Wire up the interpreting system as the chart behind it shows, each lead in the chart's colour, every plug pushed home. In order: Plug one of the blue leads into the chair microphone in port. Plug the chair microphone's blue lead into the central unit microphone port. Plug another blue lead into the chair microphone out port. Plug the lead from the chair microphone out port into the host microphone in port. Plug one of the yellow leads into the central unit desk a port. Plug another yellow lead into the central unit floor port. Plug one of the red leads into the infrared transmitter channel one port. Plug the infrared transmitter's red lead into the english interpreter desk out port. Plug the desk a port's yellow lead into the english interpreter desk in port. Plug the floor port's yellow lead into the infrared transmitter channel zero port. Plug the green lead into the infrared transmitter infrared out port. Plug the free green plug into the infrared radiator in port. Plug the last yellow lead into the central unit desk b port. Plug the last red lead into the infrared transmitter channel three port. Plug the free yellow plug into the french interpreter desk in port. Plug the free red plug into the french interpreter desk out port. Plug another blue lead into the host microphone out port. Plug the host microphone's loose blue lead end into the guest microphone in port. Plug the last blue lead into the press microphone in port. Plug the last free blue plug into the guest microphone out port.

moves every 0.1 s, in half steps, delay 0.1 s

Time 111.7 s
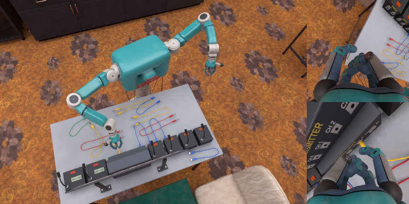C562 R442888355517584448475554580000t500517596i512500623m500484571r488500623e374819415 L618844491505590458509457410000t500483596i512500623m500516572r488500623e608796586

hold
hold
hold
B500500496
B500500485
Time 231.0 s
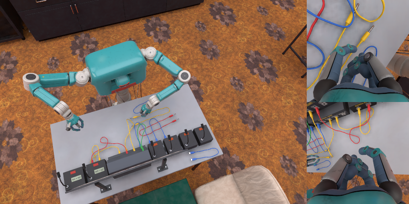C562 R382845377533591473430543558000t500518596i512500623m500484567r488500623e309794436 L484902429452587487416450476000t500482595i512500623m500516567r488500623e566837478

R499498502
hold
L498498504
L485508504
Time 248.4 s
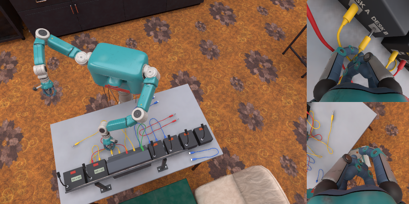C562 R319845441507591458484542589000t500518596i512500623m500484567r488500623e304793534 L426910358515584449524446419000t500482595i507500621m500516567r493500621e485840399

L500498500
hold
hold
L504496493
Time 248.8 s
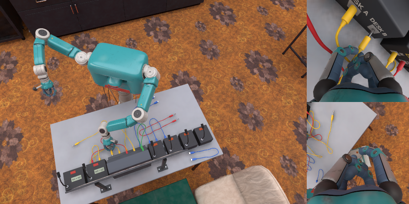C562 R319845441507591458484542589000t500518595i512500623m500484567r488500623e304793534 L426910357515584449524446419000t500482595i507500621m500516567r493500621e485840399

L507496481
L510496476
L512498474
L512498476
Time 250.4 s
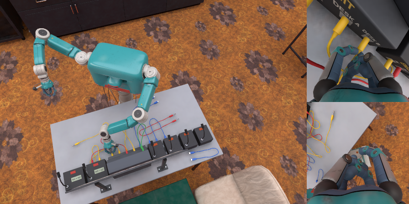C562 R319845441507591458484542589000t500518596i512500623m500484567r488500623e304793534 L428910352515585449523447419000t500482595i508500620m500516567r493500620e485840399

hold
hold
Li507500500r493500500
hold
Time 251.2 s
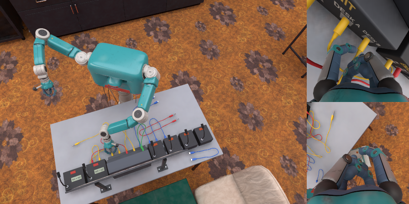C562 R319845441507591458484542589000t500518596i512500623m500484567r488500623e304793534 L428910351515584449524446419000t500482596i514500621m500516567r486500620e485840399

hold
Li498500501r502500501
hold
hold
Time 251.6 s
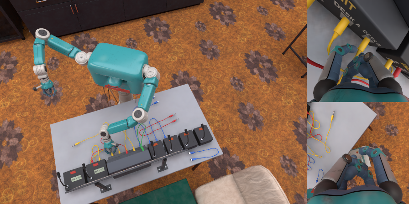C562 R319845441507591458484542589000t500518596i512500623m500484567r488500623e304793535 L428910351515584449524446419000t500482595i512500623m500516567r488500623e485840399

L496474509
L495448520
L498424532500504500500
L507410542502508501500e535440482
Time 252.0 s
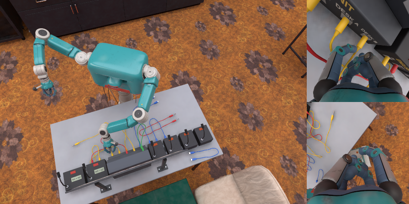C562 R319845441507591458484542589000t500518595i512500623m500484567r488500623e304793535 L427905353515584448523446419000t500482595i512500623m500516567r488500623e486837398

L529406554502518501500
L550414563504526501500
L569426568506532500500
L579436570506536500500
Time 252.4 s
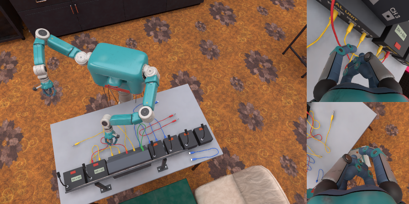C562 R319845441507591458484542589000t500518596i512500623m500484567r488500623e304793534 L433886364508585448513448416000t500482595i512500623m500516567r488500623e500824394

L588442565506536498500
L593442558506536498500
L599444550506536498500
L603446544506536498500e634450559
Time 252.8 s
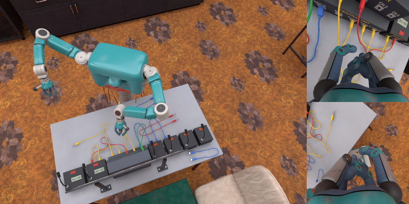C562 R319845441507591458484542589000t500518595i512500623m500484567r488500623e304793534 L451873378494587451490451414000t500482595i512500623m500516567r488500623e525814397

L606448537506536498500
L604446532506536498500
L609448526506534498500
L611450519506534498500
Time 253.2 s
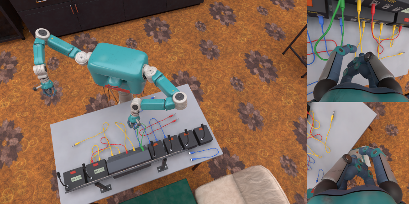C562 R319845441507591458484542589000t500518596i512500623m500484567r488500623e304793534 L473862386483589457466454418000t500482596i512500623m500516567r488500623e554804413

L612452509506534498500
L612454500505532496500
L609458495503524497500
L602464493502514499500
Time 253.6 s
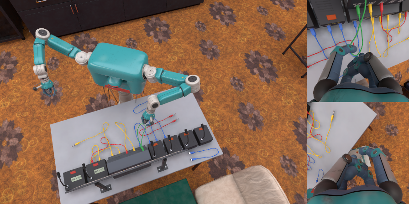C562 R319845441507591458484542589000t500518596i512500623m500484567r488500623e304793534 L497852389474590466447457427000t500482595i512500623m500516567r488500623e574798442

L583470492500508500500
L561478494
L532488497
hold
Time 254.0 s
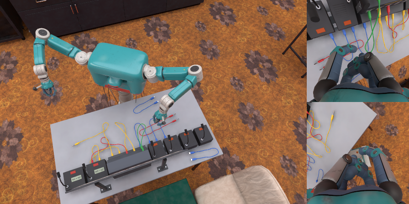C562 R319845441507591458484542589000t500518595i512500623m500484567r488500623e304793534 L515846387472590468442457431000t500482595i512500623m500516567r488500623e578796458

L502498499
L500498500
hold
hold
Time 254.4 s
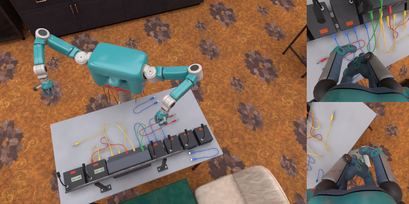C562 R319845441507591458484542589000t500518596i512500623m500484567r488500623e304793534 L517845387472590468442457431000t500482595i512500623m500516567r488500623e579795459

B500500502
B500500509
B500500521
B500500533
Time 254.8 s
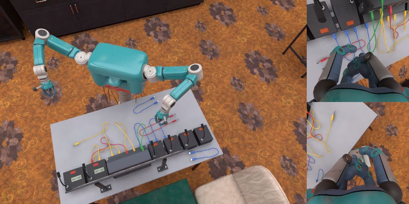C562 R320845439507591458483542589000t500518595i512500623m500484567r488500623e304793534 L518845388473591467442458430000t500482595i512500623m500516567r488500623e579795460

R502498500 L503496503 B500501543
L502498502 B500502552
B500502560
L502498502500498500500 B500503567
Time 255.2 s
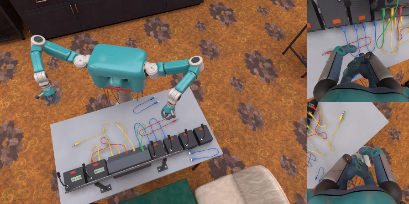C562 R328845424513591460472542586000t500518596i512500623m500484567r488500623e300793518 L531845399477591464452457423000t500482596i512500623m500516566r488500623e582795476

R500498500 B500505572
B500506577
B500507581
B501508582
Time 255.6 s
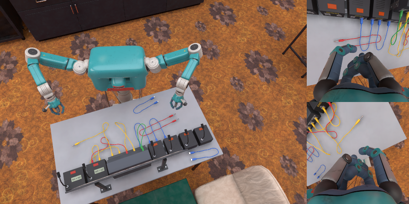C562 R345845402521591463454542578000t500518596i512500623m500484567r488500623e298793488 L549845420485591460470457415000t500482595i512500623m500516567r488500623e582795505

B500510580
R502498498 B499511576
B498513573
B498515569
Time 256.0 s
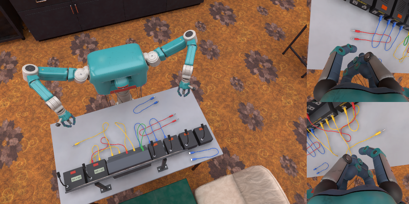C562 R370845380529591469437542565000t500518595i512500623m500484567r488500623e304793453 L564845447495590458491457410000t500482595i512500623m500516567r488500623e576795538

B498517563
B498519557
R499498502 B498520550
B499521542
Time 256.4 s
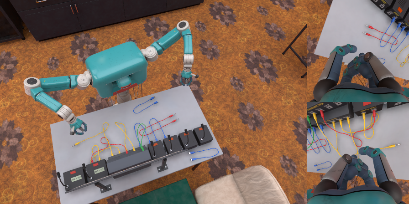C562 R392845369534591475426542553000t500518596i512500623m500484567r488500623e314793427 L570845469503591458507457410000t500482595i512500623m500516567r488500623e565795562

B500522535
R500498500 L501498498 B501523525
R497498501 B501524513
hold
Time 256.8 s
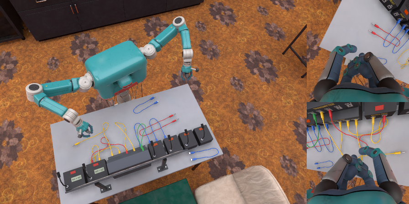C562 R401845366536591478422542547000t500518595i512500623m500484567r488500623e320793416 L572845479506591458514458411000t500482595i512500623m500516567r488500623e558795573

L498496503
L500498500500502500500
hold
hold
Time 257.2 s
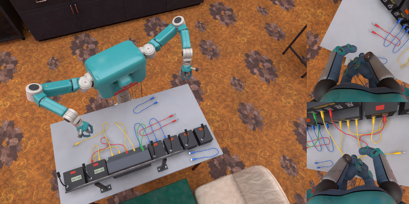C562 R402845366536591478422542547000t500518596i512500623m500484567r488500623e320793416 L571845480506591458514458411000t500482596i512500623m500516566r488500623e557795575

hold
hold
hold
R523506508 B500500500
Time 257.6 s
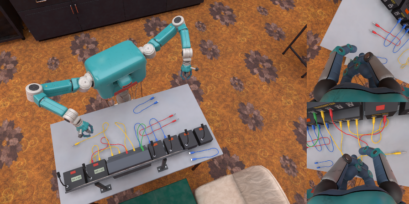C562 R402845366536591478422542546000t500518596i512500623m500484567r488500623e320793416 L571845481506591458514458411000t500482595i512500623m500516567r488500623e557795575

R548514522
R573522538500496500500
R588528541498494499500 L499498494
R601534540499488497500 L503500485500502500500
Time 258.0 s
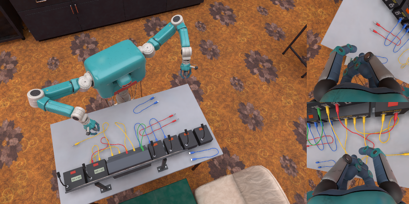C562 R414849372537591479421542544000t500518595i512500623m500484567r488500623e325796407 L570845483507590458515457411000t500482595i512500623m500516567r488500623e555795577

R605534545499480497500
R609532552498474496500e591552409 L498496506500500500500
R611532553497470493500 L498496511
R615534548499468494500 L500498507
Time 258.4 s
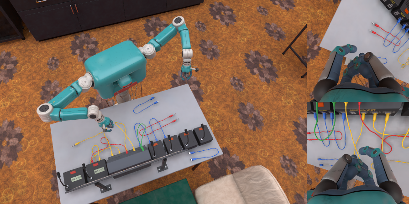C562 R437857382542589484416545531000t500518596i512500623m500484567r488500623e340807388 L571845480506591458514458410000t500482595i512500623m500516567r488500623e557796574

R615536544501468496500 L501500503
R611534546499470494500 L501498503
R609534549499470494500
R609534549499470494500 L498496503500498500500
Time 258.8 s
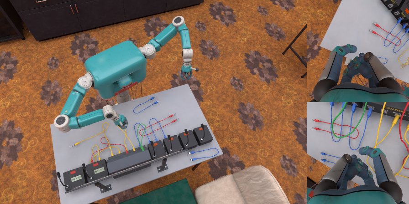C562 R462865392547588494413548511000t500518595i512500623m500484567r488500623e364819375 L571845480506591458514458410000t500482595i512500623m500516567r488500623e557796575

R610534547499470494500e614536492
R610534547500470493500
R610534547502470494500
R609534549501470496500
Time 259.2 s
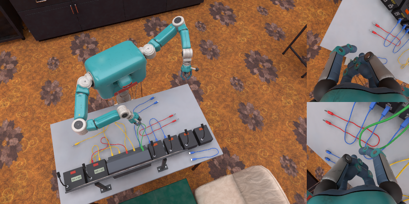C562 R486873402551586505414551491000t500518596i512500623m500484567r488500623e389828373 L571845480506591458514458410000t500482596i512500623m500516566r488500623e557796575

R610534547501470496500
R610534547502472494500
R609536546502472494500
R604544546502474494500
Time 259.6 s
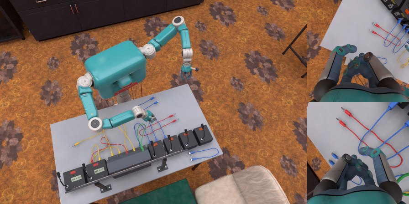C562 R511882413551585517420553473000t500518596i512500623m500484567r488500623e412836379 L571845480506591458514458410000t500482595i512500623m500516567r488500623e557796575

R599554542501478496500
R583566534501486496500
R566570527499494497500
R544560520
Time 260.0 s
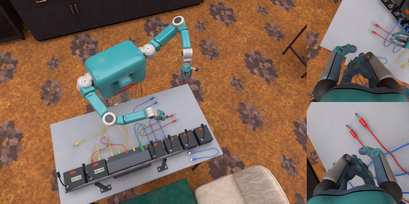C562 R531895421550583525426556463000t500518595i512500623m500484567r488500623e432843392 L571845480506591458514458410000t500482595i512500623m500516567r488500623e557796575

R527542513
R511522505
R502506501
hold
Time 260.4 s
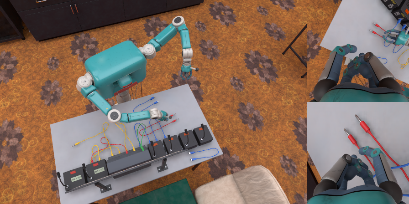C562 R536903424550583525426556462000t500518596i512500623m500484567r488500623e438848400 L571845480506591458514458410000t500482595i512500623m500516567r488500623e557796575

hold
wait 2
R511512509500498500500
R523526520
R528538526501498498500
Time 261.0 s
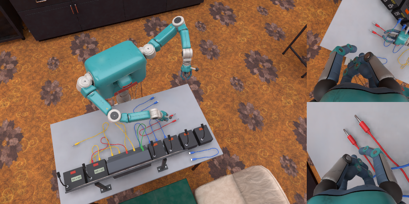C562 R537904424550583525426556462000t500518595i512500623m500484567r488500623e439848402 L571845480506591458514458410000t500482595i512500623m500516567r488500623e557796575

R525540524501498498500
R514538514
R504530505
R500516500
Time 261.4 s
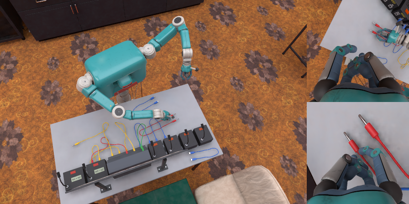C562 R542913429550583527427556462000t500518596i512500623m500484567r488500623e445852411 L571845480506591458514458410000t500482595i512500623m500516567r488500623e557796575

hold
R499498502
Ri500500501r499500500
Ri491500498r509500497
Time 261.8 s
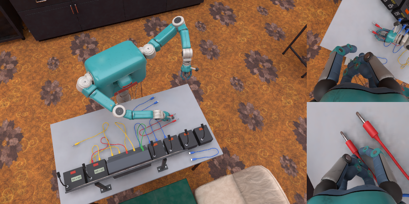C562 R542915429550583526427556462000t500518595i512500623m500484567r489500623e445854413 L571845480506591458514458410000t500482595i512500623m500516567r488500623e557796575

Ri486500492r514500492
hold
Ri490500493
Rr509500495
